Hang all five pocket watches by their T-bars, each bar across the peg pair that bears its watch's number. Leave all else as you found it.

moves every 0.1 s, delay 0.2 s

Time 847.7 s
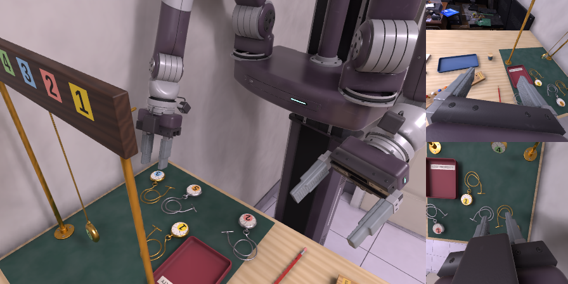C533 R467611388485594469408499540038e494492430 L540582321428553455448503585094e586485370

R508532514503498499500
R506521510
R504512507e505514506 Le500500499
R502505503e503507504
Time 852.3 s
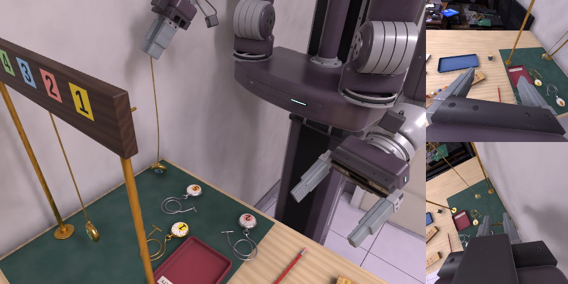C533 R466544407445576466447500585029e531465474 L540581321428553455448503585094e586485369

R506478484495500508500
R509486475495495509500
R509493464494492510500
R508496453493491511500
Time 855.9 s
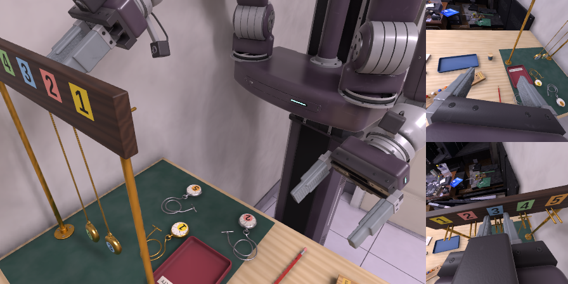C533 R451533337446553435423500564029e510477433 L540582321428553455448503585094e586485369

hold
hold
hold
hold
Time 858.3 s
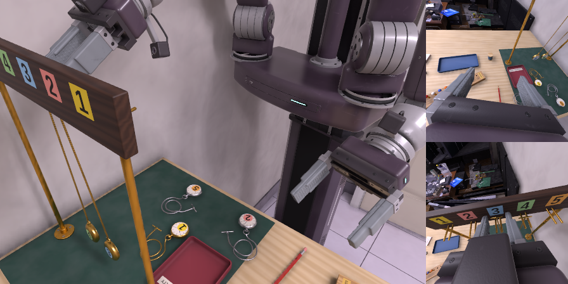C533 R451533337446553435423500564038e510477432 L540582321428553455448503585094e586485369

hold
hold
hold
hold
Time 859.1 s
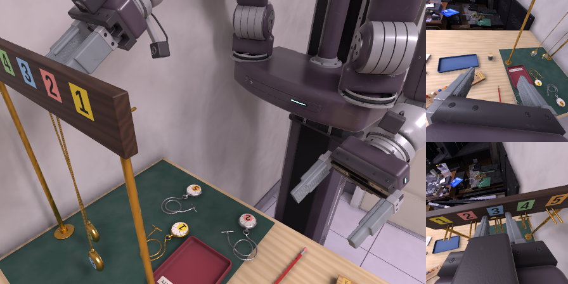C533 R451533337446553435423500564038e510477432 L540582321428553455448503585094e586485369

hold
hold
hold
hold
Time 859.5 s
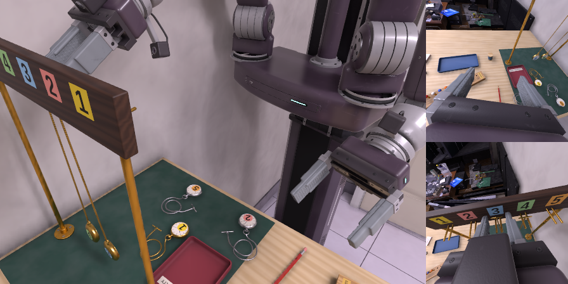C533 R451533337446553435423500564038e510477432 L540582321428553455448503585094e586485369

hold
hold
hold
hold
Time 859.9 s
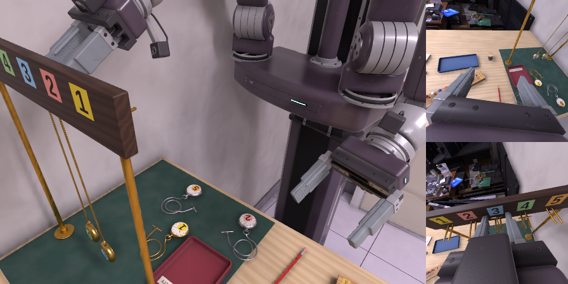C533 R451533337446553435423500564038e510477432 L540582321428553455448503585094e586485369

hold
hold
hold
hold
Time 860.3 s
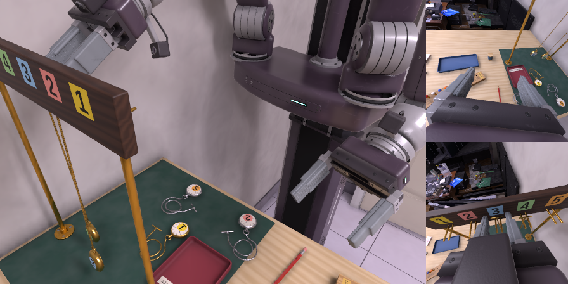C533 R451533337446553435423500564038e510477432 L540582321428553455448503585094e586485369

hold
hold
hold
hold
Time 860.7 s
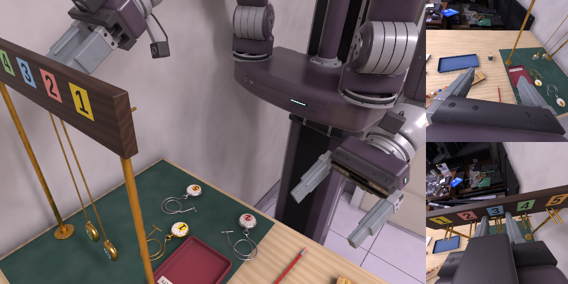C533 R451533337446553435423500564038e510477432 L540582321428553455448503585094e586485369

hold
hold
hold
hold
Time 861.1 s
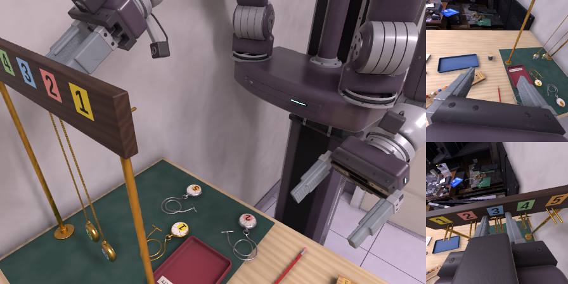C533 R451533337446553435423500564038e510477432 L540582321428553455448503585094e586485369

hold
hold
hold
hold
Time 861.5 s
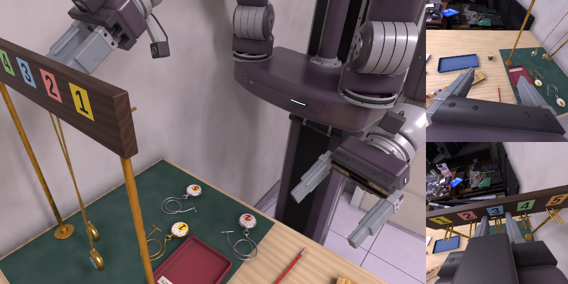C533 R451533337446553435423500564038e510477432 L540582321428553455448503585094e586485369

hold
hold
hold
hold
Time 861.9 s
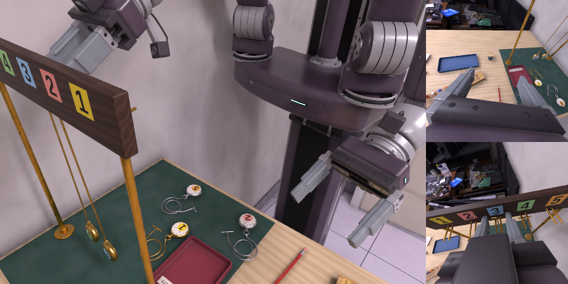C533 R451533337446553435423500564038e510477432 L540582321428553455448503585094e586485369

hold
hold
hold
hold
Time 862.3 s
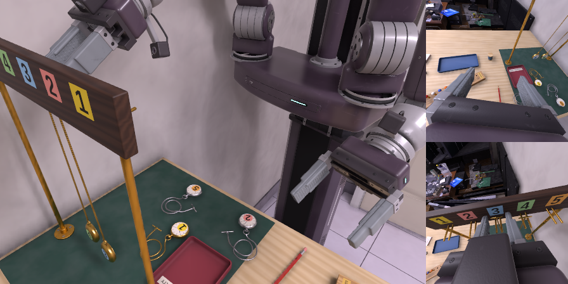C533 R451533337446553435423500564038e510477432 L540582321428553455448503585094e586485369

hold
R504499506
R508501512
R514507520500500499500
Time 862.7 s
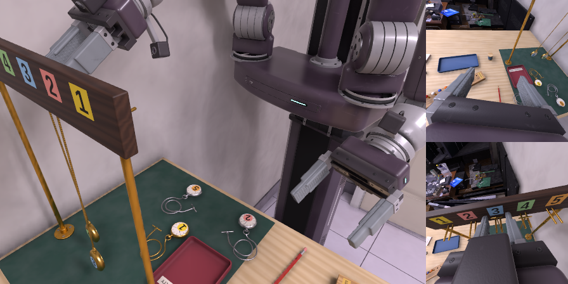C533 R451533337446553435423500564038e510477432 L540582321428553455448503585094e586485369

R519518525502499498500
R519533526505499496500
R516546523508499494500
R511554517510499492500
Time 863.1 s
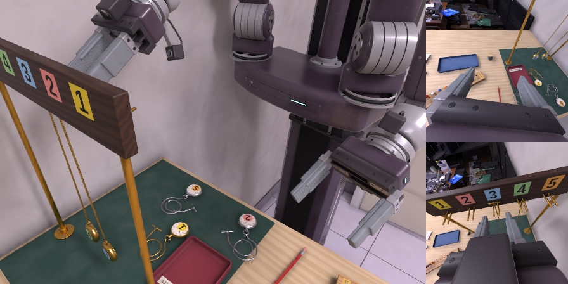C533 R457539344447555435422500563038e514476438 L540581321428553455448503585094e586485369

R508556513511499491500
R505557510512500491500
R505557509512499491500
R505557509511499491500
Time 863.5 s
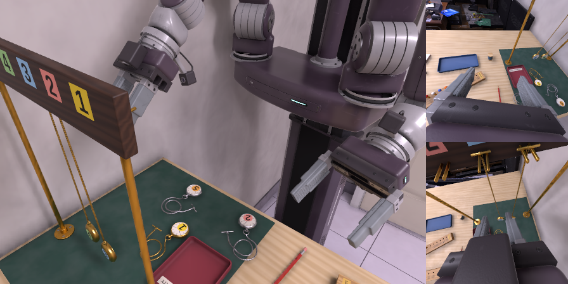C533 R461561351455569444422500562038e512480435 L540582321428553455448503585094e586485369

R504556509511499491500
R504556508511499492500
R504556508511499492500
R504555509511499491500
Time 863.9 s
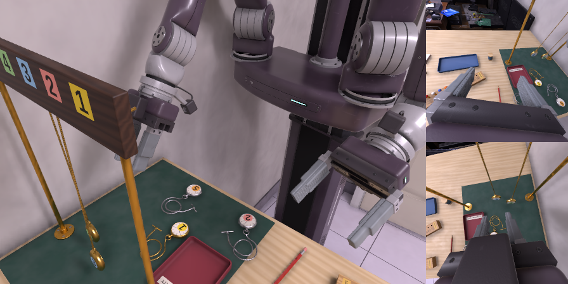C533 R463585354466583456421500561038e506486424 L540582321428553455448503585094e586485369

R504554509511499491500
R505553509510499492500
R506551509508499493500
R505544508505499495500
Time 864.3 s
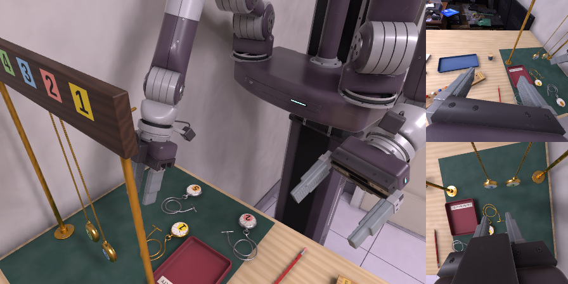C533 R465609357477593470420500560038e499499414 L540582321428553455448503585094e586485369

R504536508503499498500
R503524506501500499500
R502513504
R501505502500500500500
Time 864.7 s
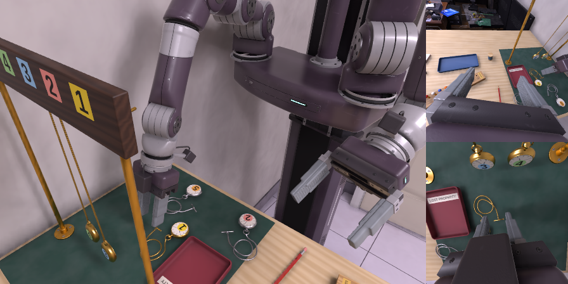C533 R467627360483596477419500559038e495513409 L540582321428553455448503585094e586485369

hold
hold
hold
hold
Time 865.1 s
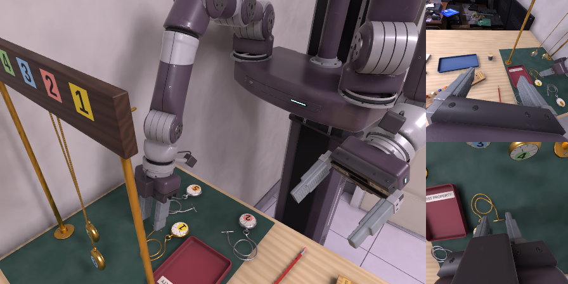C533 R467629360483596478420500559038e495516408 L540582321428553455448503585094e586485369

hold
hold
hold
hold
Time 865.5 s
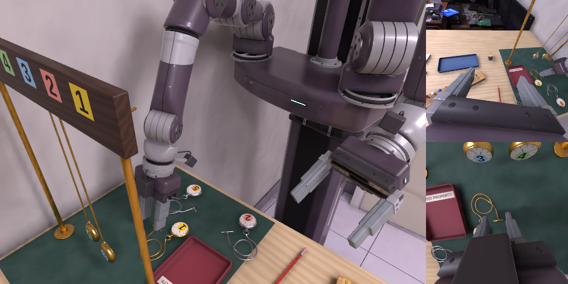C533 R467629360483596478420500559038e495516408 L540582321428553455448503585094e586485369

hold
hold
hold
hold
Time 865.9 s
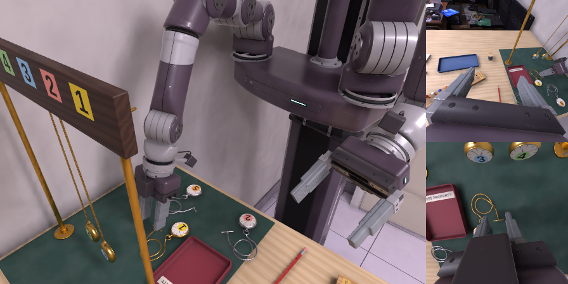C533 R467629360483596478420500559038e495516408 L540582321428553455448503585094e586485369

hold
hold
hold
hold
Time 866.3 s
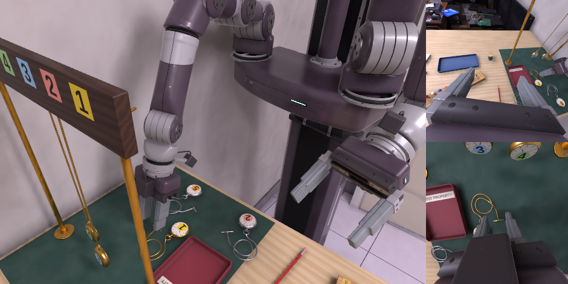C533 R467629360483596478420500559038e495516408 L540582321428553455448503585094e586485369

hold
hold
hold
hold
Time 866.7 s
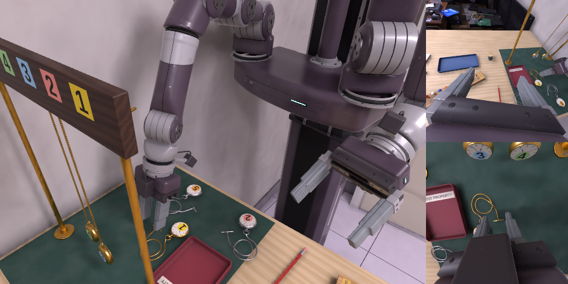C533 R467629360483596478420500559038e495516408 L540582321428553455448503585094e586485369

R500504501500499500500
R500508501500498500500
R500511501500498500500
R500511501499498500500
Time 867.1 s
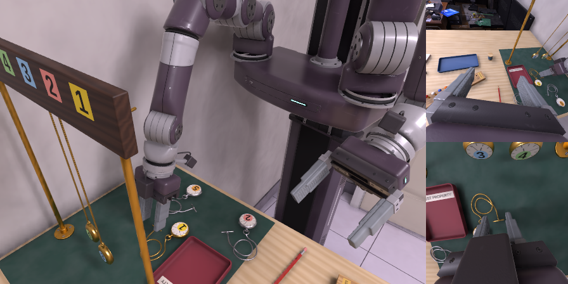C533 R467630360484596478419500559038e495517408 L540582321428553455448503585094e586485369

R500510501
R500508502
R500504501
R500502501
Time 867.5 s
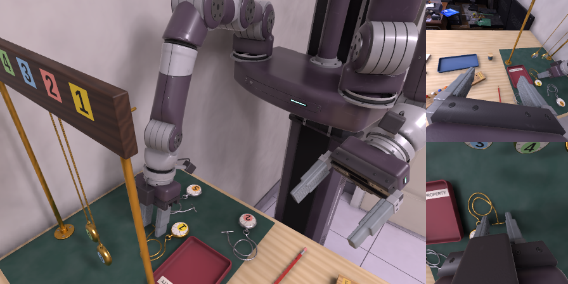C533 R467635360484596477418500557038e494521407 L540582321428553455448503585094e586485369

hold
hold
hold
R500500501500500500489
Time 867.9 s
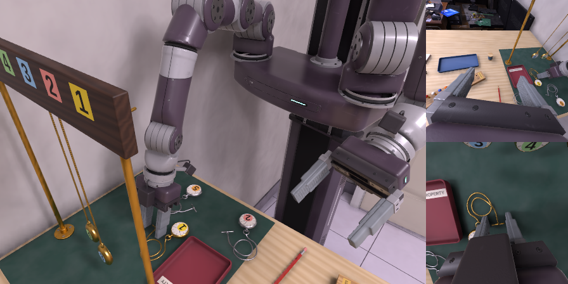C533 R467636360484596477418500557038e494522407 L540581321428553455448503585094e586485369

hold
hold
hold
hold
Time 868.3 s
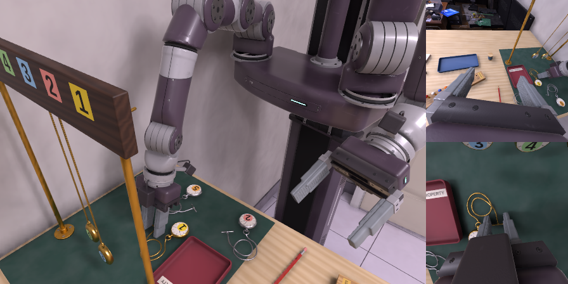C533 R467636360484596477418500557029e494522407 L540582321428553455448503585094e586485369

hold
R501494502
R501487502
R502473501499500501500
R505461501498500502500
R509451501495501503500
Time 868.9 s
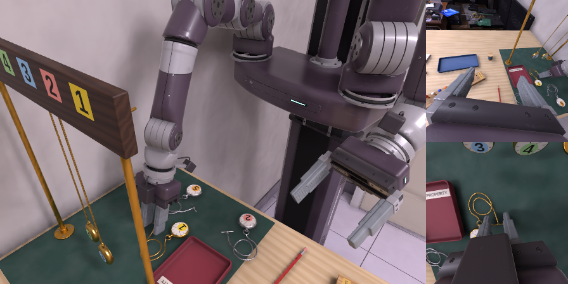C533 R467632360484596477418500557029e494520407 L540582321428553455448503585094e586485369

R513448502493501504500
R516448502493501505500
R518448502493501506500
R520448503492502506500e528466528
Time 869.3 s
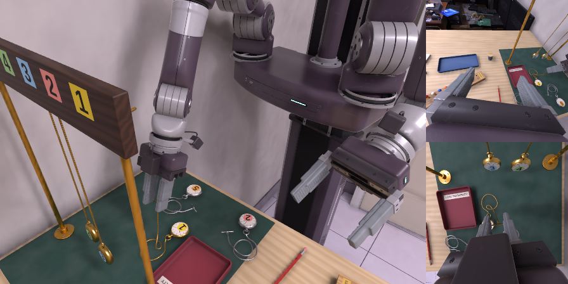C533 R471613360479593470418500558029e499504412 L540582321428553455448503585094e586485369

R520448504491502506500
R519449504492501505500
R518448503492501505500
R516449502493502506500
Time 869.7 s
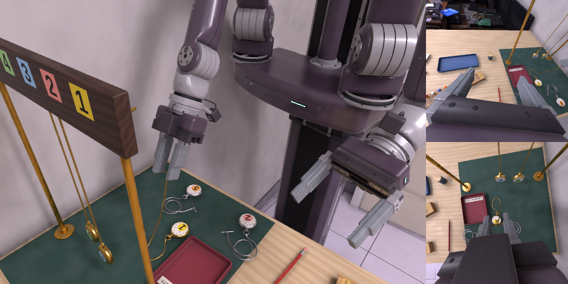C533 R479591360470586459420500559029e510489423 L540582321428553455448502585094e586486370

R513448502493502506500
R509446503492501506500
R505445502492501506500
R502445502492501506500
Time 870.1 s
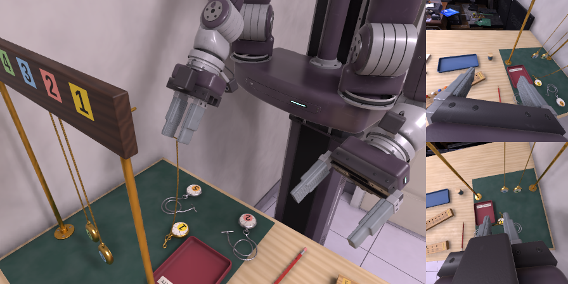C533 R485570361462578451421500561029e520479437 L540582321428553455448503585094e586486370

R501446502492501506500
R501450501492502506500
R502455501493502505500
R503463498494501505500
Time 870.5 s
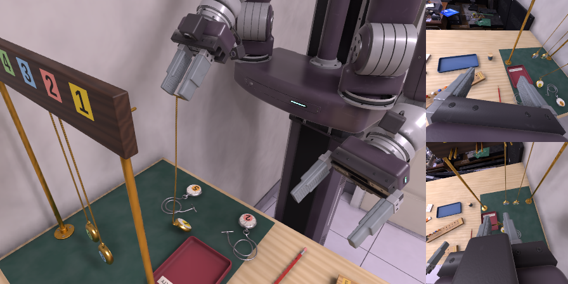C533 R485547361455568443422500562029e525471450 L540582321428553455448503585094e586486370

R504471495495501504500
R505480491496501503500
R505487486497500503500
R501494480498500502500
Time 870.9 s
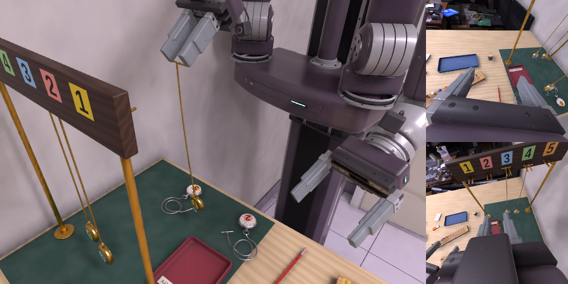C533 R487533359450561438423500563029e528469456 L540581321428553455448503585094e586486370

R497497475498500501500
R493499470498500501500
R489499466497500502500
R489499466
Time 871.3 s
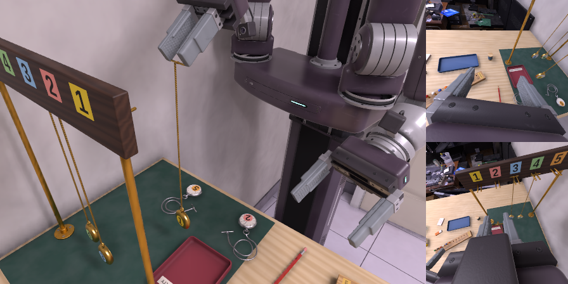C533 R487531350448558437423500564029e527470450 L540581321428553455448503585094e586486370

R490498468498499502500
R494497472497499502500
R497498475
R497498478498500501500
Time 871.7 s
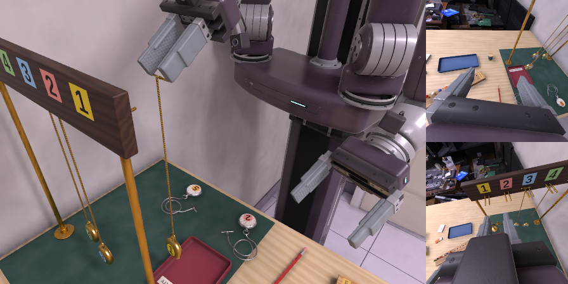C533 R482532335447555436423499564029e525475438 L540582321428553455448503585094e586485370

R495498481498500501500
R494498483
R493498486
R493498490
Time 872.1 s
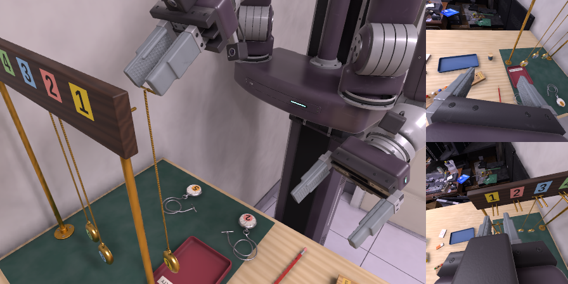C533 R481532326446554435423500564029e523479430 L540582321428553455448503585094e586485370

R493498493
R494499495
R495499496
R496501496
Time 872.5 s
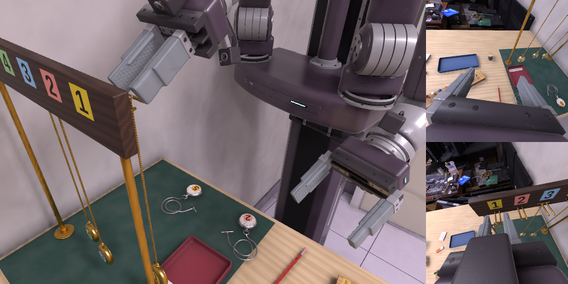C533 R478531321446553435423500564029e522482425 L540582321428553455448503585094e586485370

R496502496
R496503496
R496502497
R497501498
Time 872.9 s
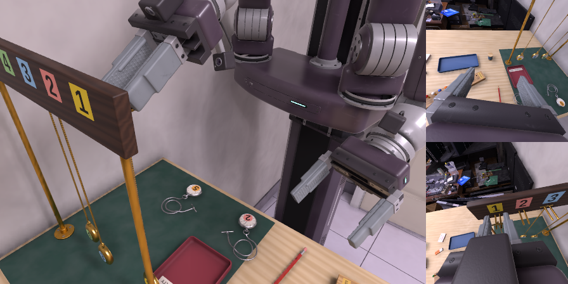C533 R476533319446553435423500564029e521484423 L540582321428553455448503585094e586485370

R498500500
hold
hold
hold
